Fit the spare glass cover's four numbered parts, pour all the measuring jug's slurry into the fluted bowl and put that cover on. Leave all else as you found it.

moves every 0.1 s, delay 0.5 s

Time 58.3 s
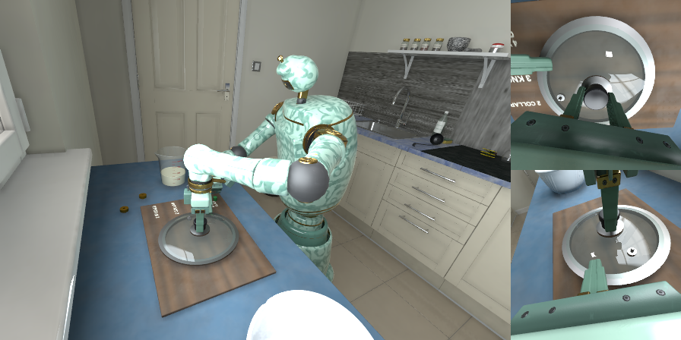C524 R471624420526557422405499468000e489608525 L466619396500600500518500402051e528552360

L500500500500458500500
L500499500500449500500
L500500500500445500500
L500500499500444500500
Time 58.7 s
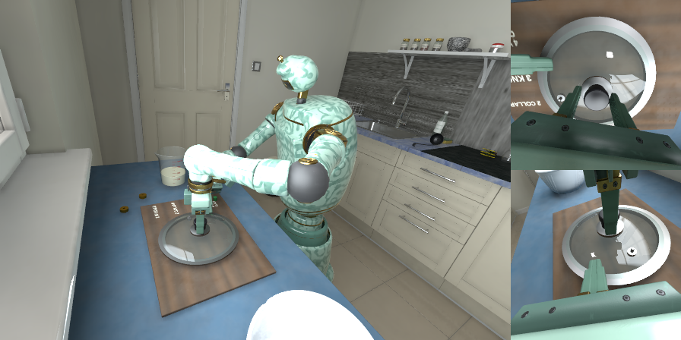C524 R471624420526557422405499468000e489608525 L467619396500600500520500402051e529552360

L500500499500443499500
L500500500500444499500
L500500500500444500500
L500500500500444500500
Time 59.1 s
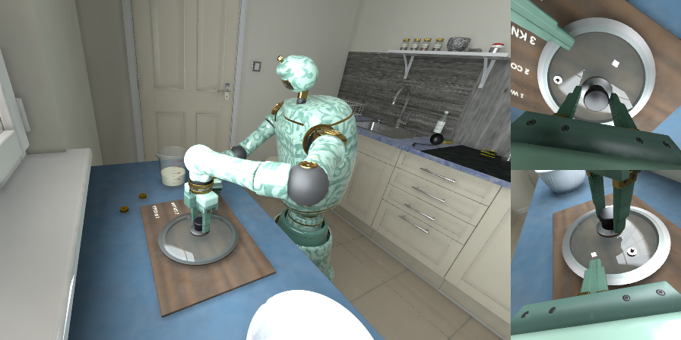C524 R471624420526557422405499468000e489608525 L467619396500600500574500432051e529554360

L500499500500444500500
L500499500500444500500
L500500500500444500500
L500500500500444500500
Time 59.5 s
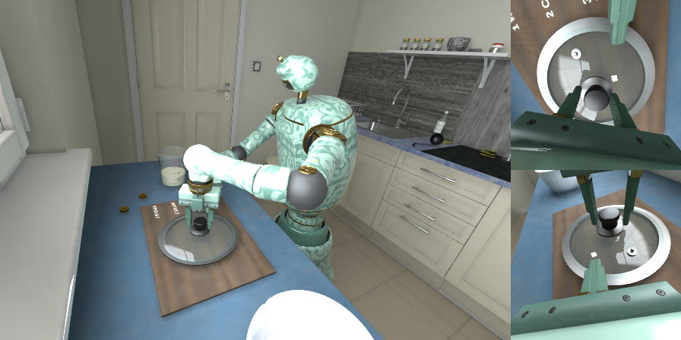C524 R471624420526557422405499468000e488608525 L466619396500600500600500507051e529557360

L500500500500444500500
L501500500500444499500
L500500500500444499500
L500500500500444500500
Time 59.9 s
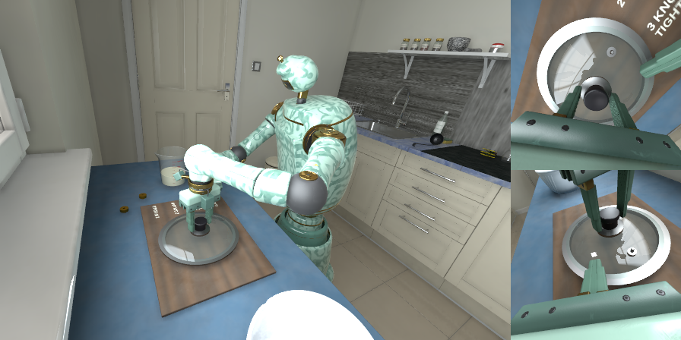C524 R471624420526557422405499468000e488608525 L466619396500600500571500571051e529560360

L500500500500444500500
L500500500500443500500
L500500500500443499500
L500500500500444499500
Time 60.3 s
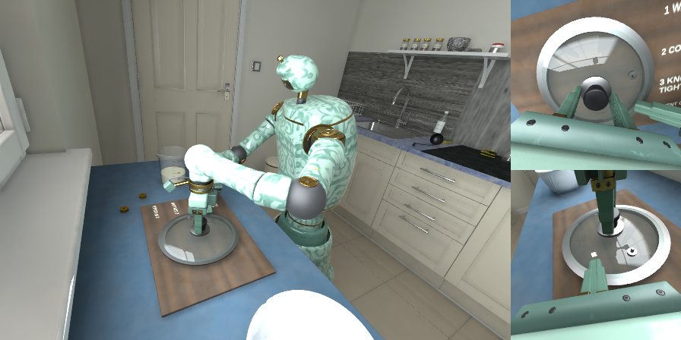C524 R471624420526557422405499468000e488608525 L467619396500600500487500599051e530563360

L500500500500444500500
L500500500500444500500
L500500500500444500500
L500500500500444499500
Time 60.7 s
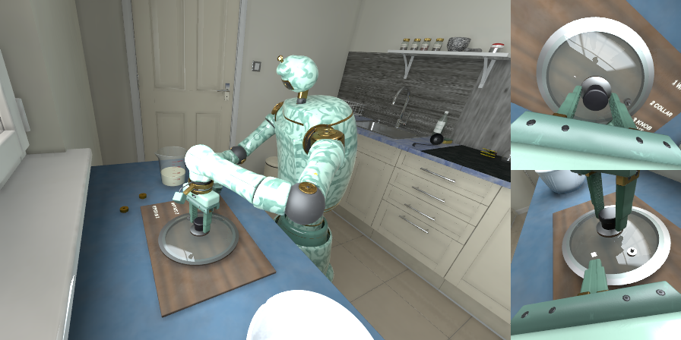C524 R471624420526557422405499468000e488608525 L466619396499600500419499558051e530567360

L500500500500444499500
L500500500500447500500
L500500500500458500500
L500500500500471500500
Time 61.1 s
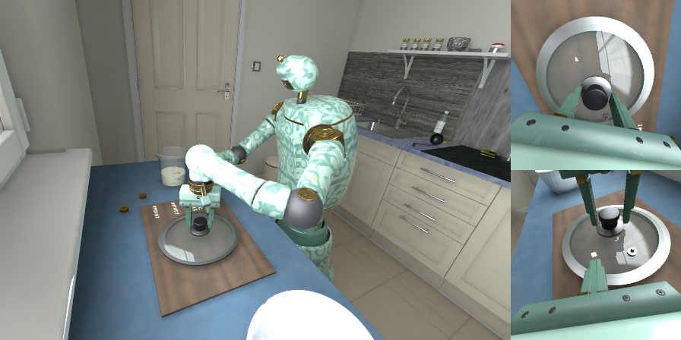C524 R471624420526557422405499468000e488608525 L467619396500600500402500481051e530570361

L500500500500485500500
hold
hold
L500500500500501500460
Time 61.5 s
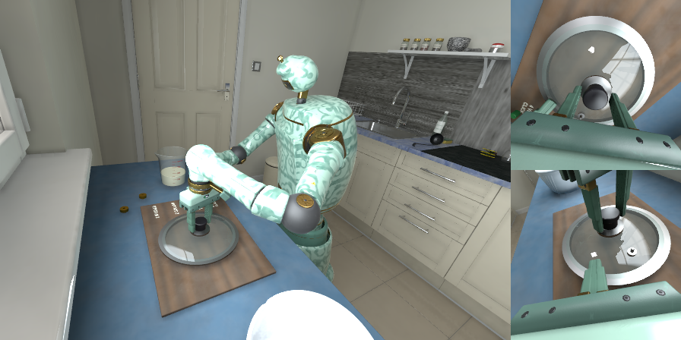C524 R471624420526557422405499468000e488608525 L466619396500600500443500418051e530575362

L500500500500500500460
L500499500500500500460
L500499500500500500490
L500499500500502500490
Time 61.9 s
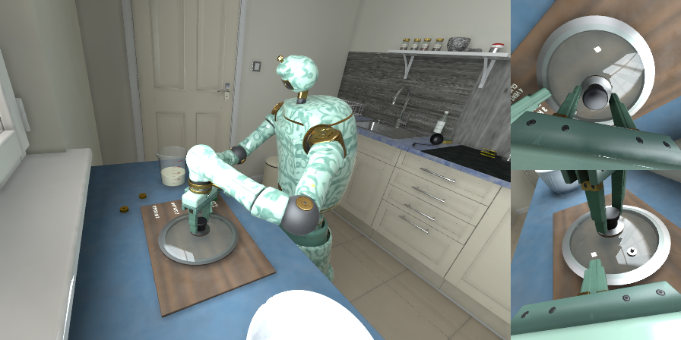C524 R471624420526557422405499468000e488608525 L466619396500600500460500408051e530576363

L500499500500513500490
L500499500500526500500
L500500500500540500500
L500500499500548500500
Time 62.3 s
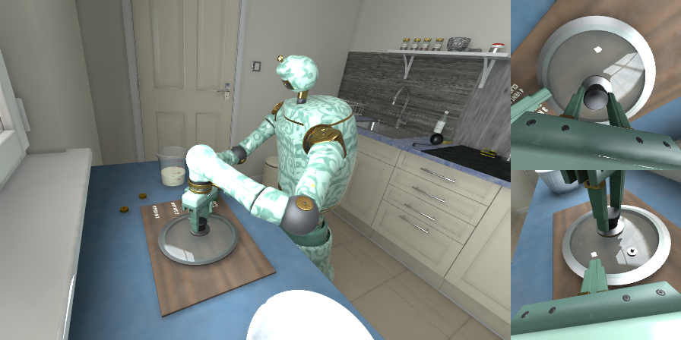C524 R471624420526557422405499468000e489608525 L467619396500600500460500408039e530576363

L500500499500552500500
L500500499500553500500
L500500499500553500500
L500500499500553500500
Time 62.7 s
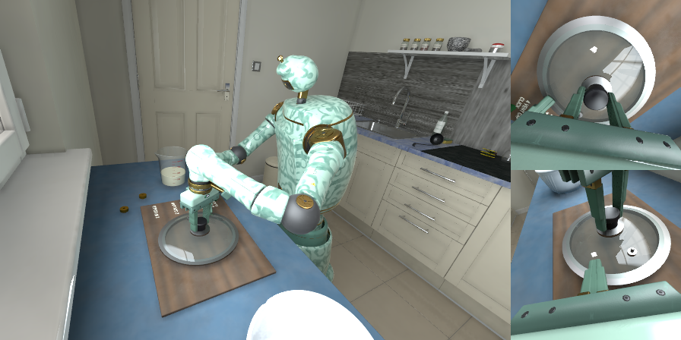C524 R471624420526557422405499468000e489608525 L467619396500600500438500422039e530575362

L499500499500554501500
L499500499500553501500
L499500499500553501500
L499500499500553501500
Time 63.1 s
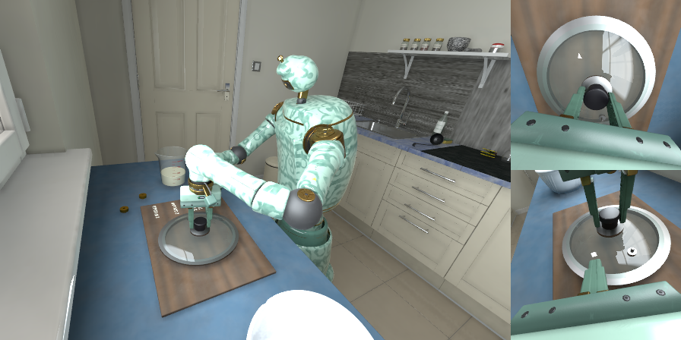C524 R471624420526557422405499468000e489608525 L467619396500600500401500485039e530571361

L499500500500553501500
L499500500500553501500
L499500500500554501500
L499500500501554501500
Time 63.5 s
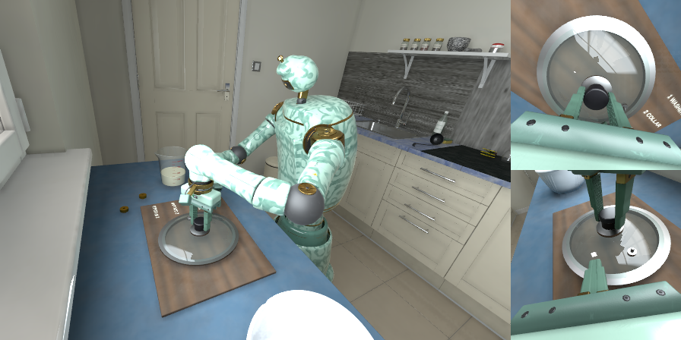C524 R471624420526557422405499468000e489608525 L467619396500600500419500558039e530567360

L499500500501554501500
L499500500501553501500
L499500501501553501500
L499500501501553500500
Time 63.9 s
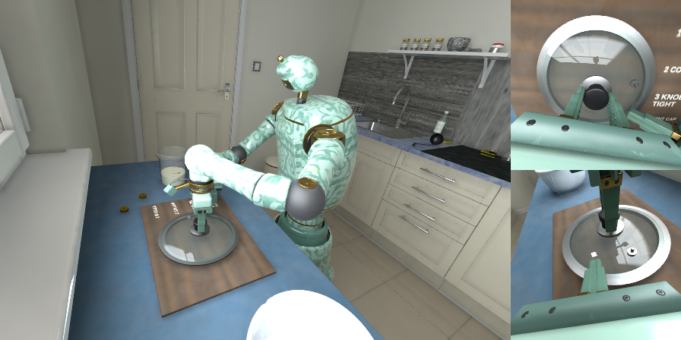C524 R471624420526557422405499468000e489608525 L467619396501600499482501598039e530564360

L499500501501553500500
L499501501501552500500e499491500
L499501501501541500500
L499501501500528500500
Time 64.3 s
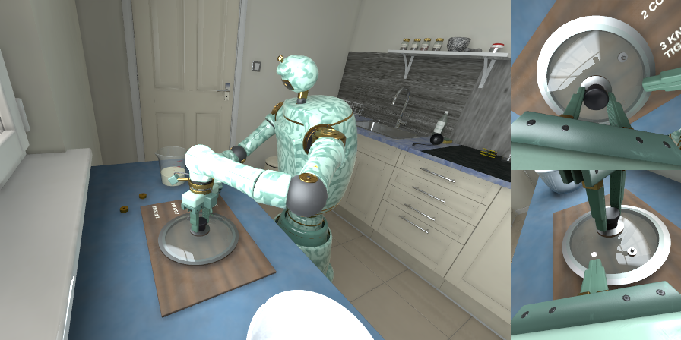C524 R471624420526557422405499468000e489608525 L467619396500600499555501583039e530561360

L500500501500514500500
hold
hold
L500500502500500500512
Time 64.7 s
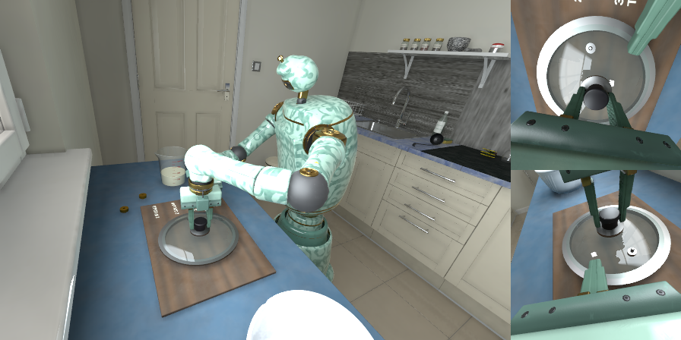C524 R471624420526557422405499468000e489608525 L467619396500600500597500524039e529558360

hold
hold
hold
L500500500500498500500
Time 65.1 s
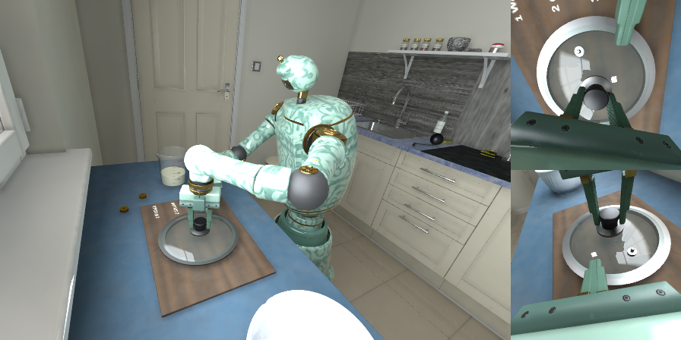C524 R471624420526557422405499468000e489608525 L467619396500600500600500506039e529557360

L500500500500492500500
L500500500500484500500
L500500499500476500500
L500500499500471500500
L500500500500475500500
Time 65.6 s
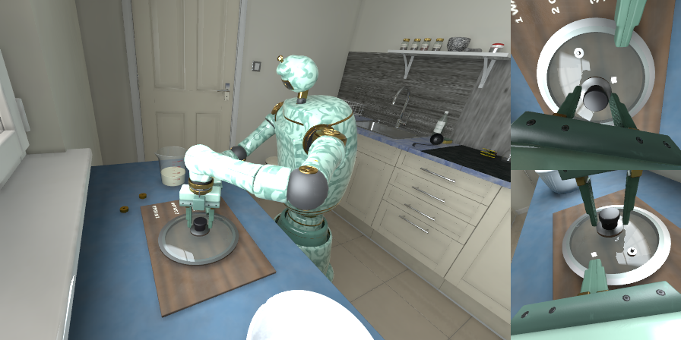C524 R471624420526557422405499468000e489608525 L467619396500600500600500506051e529557360

L500500500500483500500
L500499500500492500500
hold
hold
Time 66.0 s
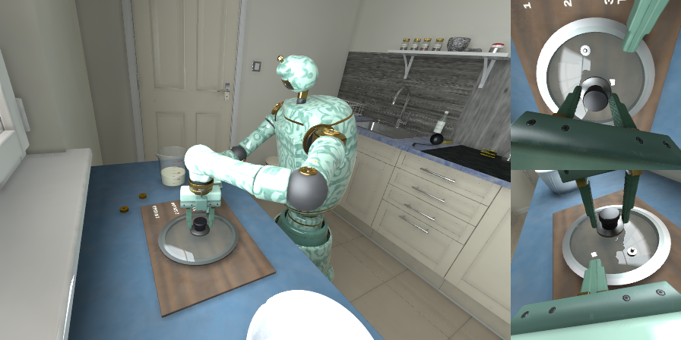C524 R471624420526557422405499468000e489608525 L467619396500600500596500526051e529558360

L500500500500500500460
L500500500500500500460
L500500500500500500460
hold
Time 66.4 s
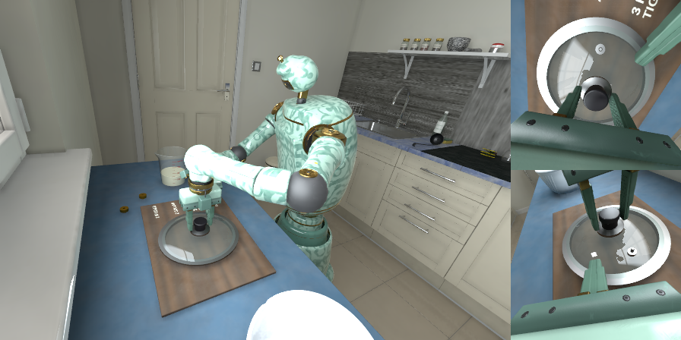C524 R471624420526557422405499468000e489608525 L466619396500600500586501550051e529559360

L500500500500502500500
L500500500500512500500
L500500500500524500500
L500500500500536500500
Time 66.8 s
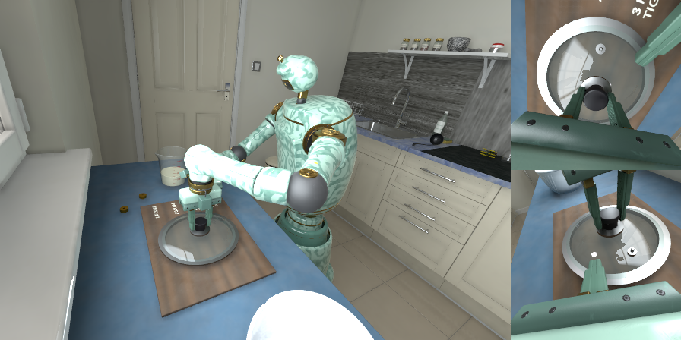C524 R471624420526557422405499468000e489608525 L467619396500600500586500551039e529559360

L500500500500544500500
L500500500500547500500
L500500500500546500500
L500500500500538500500
L500500500500527500500
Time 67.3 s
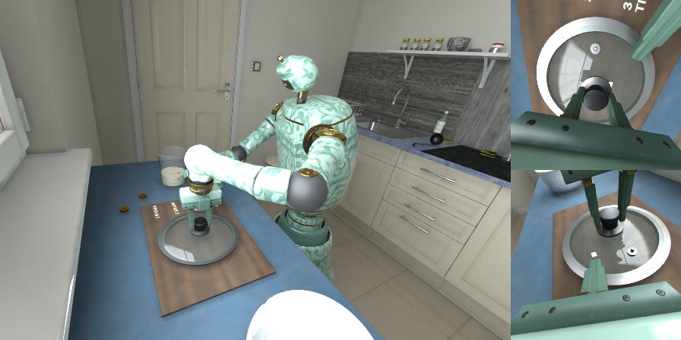C524 R471624420526557422405499468000e489608525 L467619396500600500593500536039e529558360

L501500501500515500500
hold
hold
R499502502 L501500501500502499517
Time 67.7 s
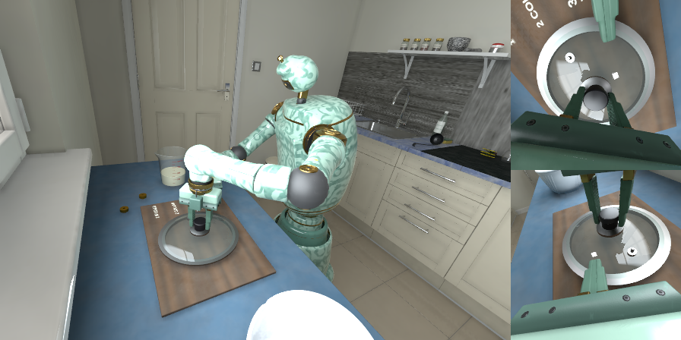C524 R471624420526557422405499468000e489608525 L467619396500600500597500474039e529556360

R499498503
R499491507 L501496501
R501481510 L501490501
R502474516 L501482504
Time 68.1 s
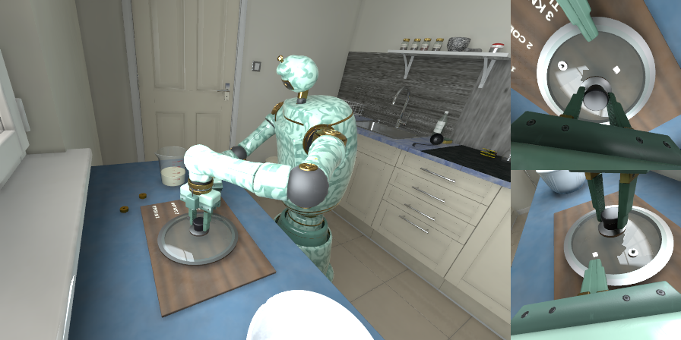C524 R471624420527557422406500467000e489608525 L466619396499600500588500453039e529555360

R503469523500500500540e492497516 L502477508
R502465531500500500540e490497521 L502476518500503501500
R502463535500499500540 L502479528500506502500
R502462538500499500522 L502489537500512503500
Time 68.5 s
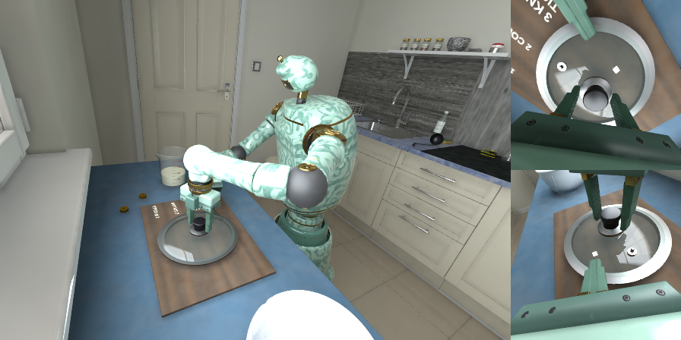C524 R471622421527557422405500468000e488607526 L466619396500600500587500451056e529555360

R501461539 L502498542500520504500
R501461539 L502505544499528506500
R500460539 L502508544499533508480
R500461539e489486522 L502510543498536509500
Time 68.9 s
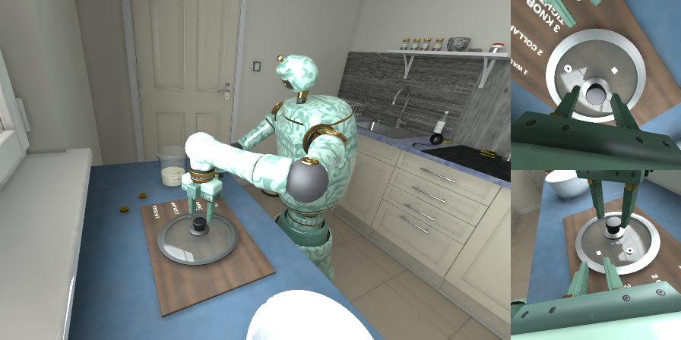C524 R472610430526558422405500468040e484606533 L467610400499600500587500450056e528552360

R500461539e490485520 L501510543497537510500
R500461539e490483520 L502510543496536510500
R500460539e489481521 L502510542495535509500
R500460539e489479520 L501509538495532509500
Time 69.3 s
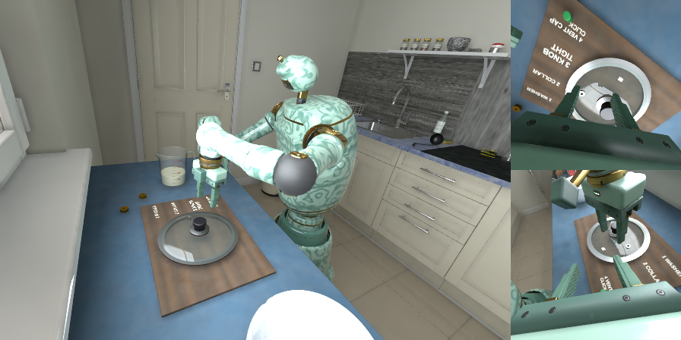C524 R472594446526558422405499468062e479602545 L468608417493600500570505428056e522551364

R500461539e490478520 L501509533495527508500
R500460539e492477520 L501508524496519506500
R500460539e493475519 L501507515497512504500
R500460539e494474519 L501505507499506502500
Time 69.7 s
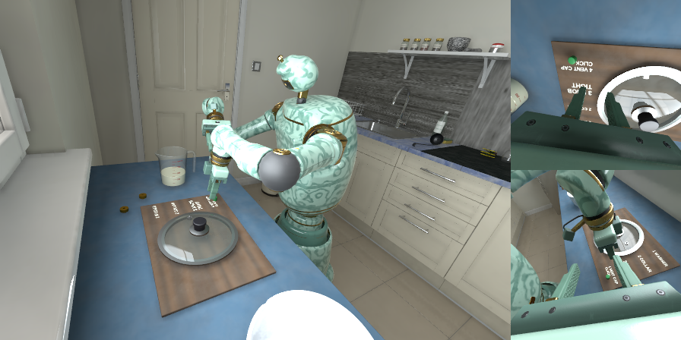C524 R473578462526557422405499468062e475596554 L469613435480598503523508403036e514552369

R499461539e494473519 L501504502
R499460538
R499460538
R500464535
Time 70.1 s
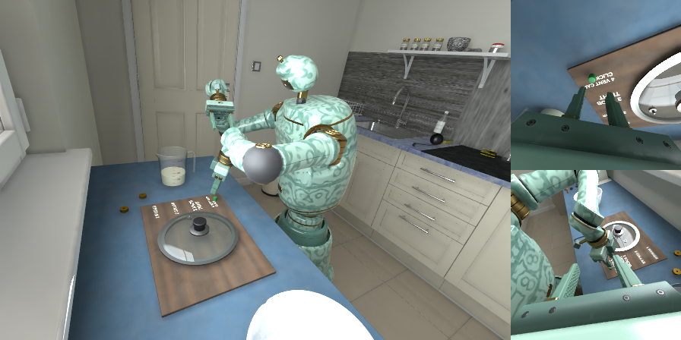C524 R473561478526557422405499468062e471587563 L470616449471596506484501401036e506552376

R501470530
R500478521 L500500500
R500486513
R501493506
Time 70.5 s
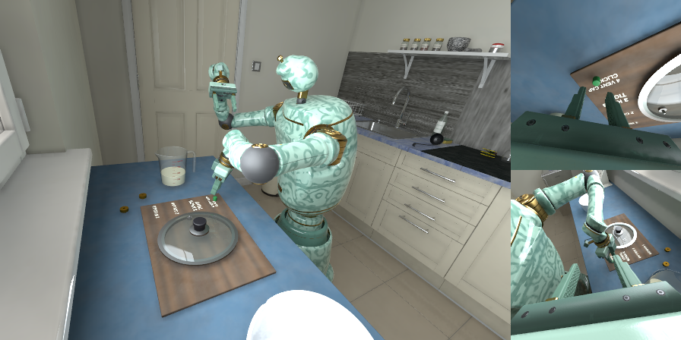C524 R473545494526557422405500468062e469576571 L470618451470595506478500402036e505553378

R501497502
hold
hold
L500503500
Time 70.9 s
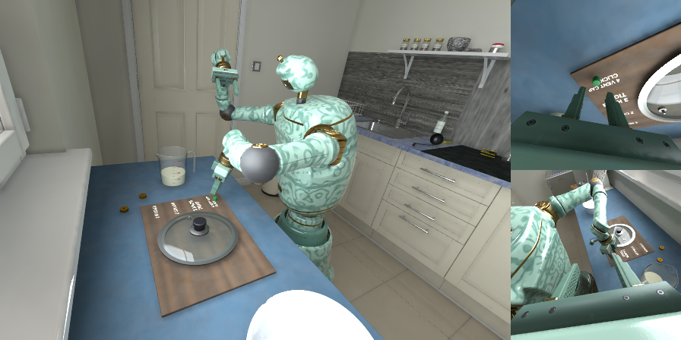C524 R473533507526557422405500468062e469566579 L470618451470595506478500402036e505553378

L500508501
L500514501
L500517501
L500516501
L501513501
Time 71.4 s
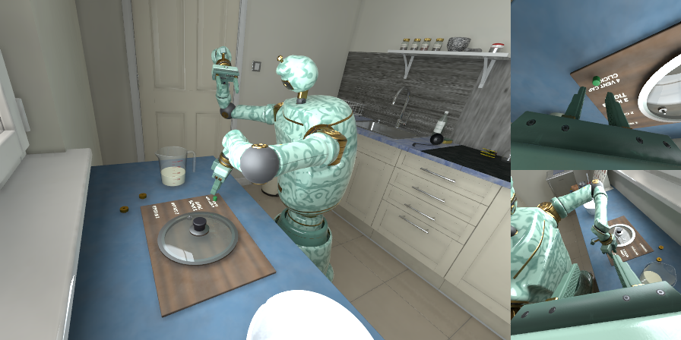C524 R473531508526557422405500468062e469565579 L470618451470595506478500402036e505553378

L501508500
L500504500
hold
hold
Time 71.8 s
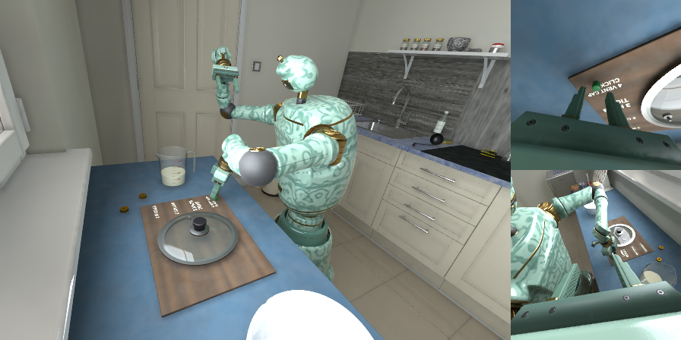C524 R473531508526557422405500468062e469565579 L470624451470595506478500402036e504556378

L501499500500500500464
hold
hold
hold
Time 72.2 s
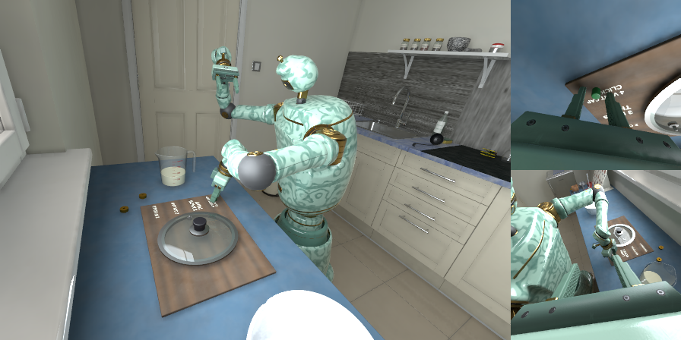C524 R473531508526557422405500468062e469565579 L470628451470595506478500402036e504559379

hold
hold
L500496500
L500492498
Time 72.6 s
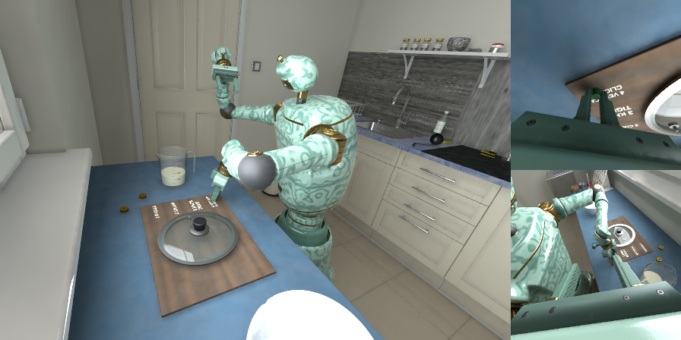C524 R473531508526557422405500468062e469565579 L470628451470595506478500402015e504559379

L499486493500498500500
L496481487500496500500
L492477477500494500500
L488477467500491500500
L485481459500488500500
L484486455500487500500
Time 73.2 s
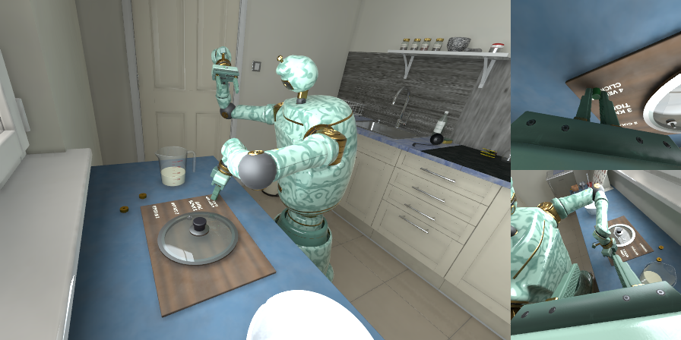C524 R473531508527557422405500468062e469565579 L470626451470595506479500402015e504558378

L483491453500487500500
L482494453500487500500
L484497456500488500500
L487499463499489500500
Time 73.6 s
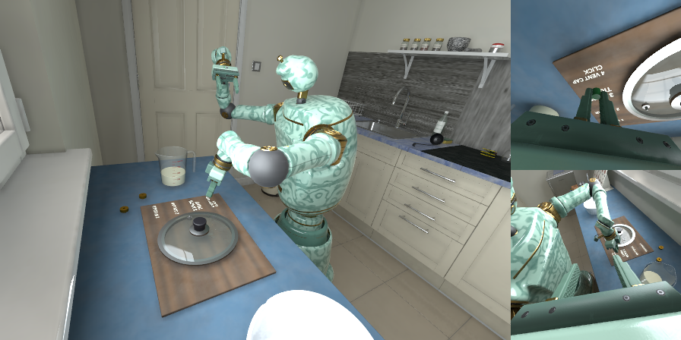C524 R473531508526557422405500468062e469565579 L465617440469595503489500401015e509552373

L491501474499492500500
L494502485
L498503493500498501500
L500502498
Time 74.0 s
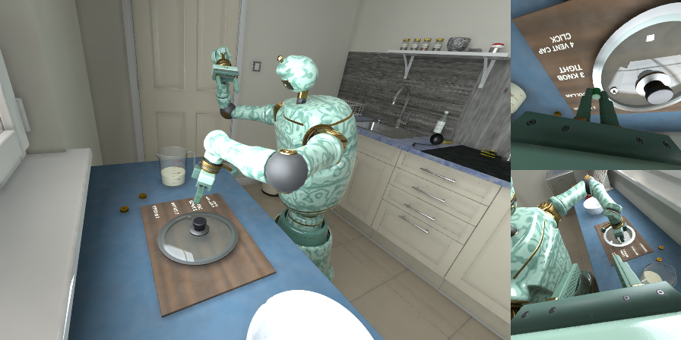C524 R473531508526557422405500468062e469565579 L457613420470595498508501400015e519551366

hold
L500500501
hold
hold
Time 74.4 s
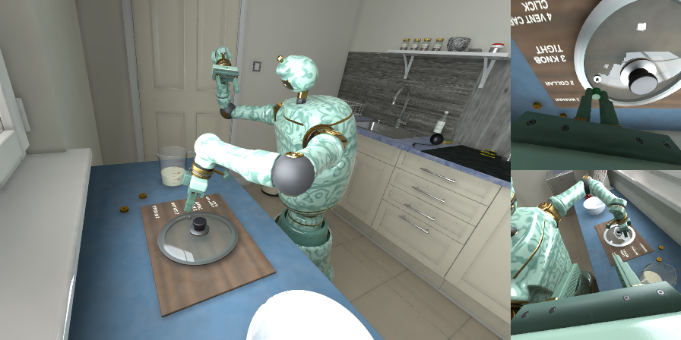C524 R473531508526557422405500468062e469565579 L453614410470595495517500401015e522551364

hold
L501502501
L502505502
L502508502
L502510502
L502509502
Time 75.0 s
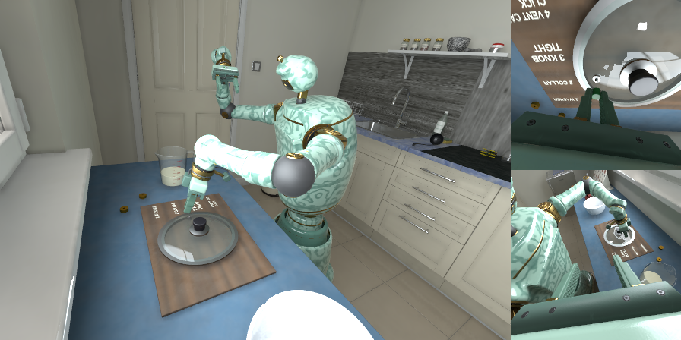C524 R473531508526557422405500468062e469565579 L453615410470595495518500402015e522552363

L502507501
L501506500
L500506500
L500504500
